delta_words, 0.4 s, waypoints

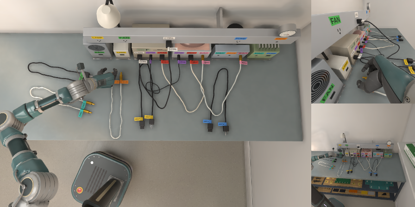R -226 1166 329, 3 77 63, 100 0 -5, 17, tips 15 25 124, 15 69 125, 6 43 74, -10 40 66, -21 39 59. Base. Camera 2125, 0 99 13, 100 0 0

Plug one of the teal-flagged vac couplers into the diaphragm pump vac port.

R near 1 tipaway 0 open 1t500500500i501500500m500500500r500500500l500500500 B535506484
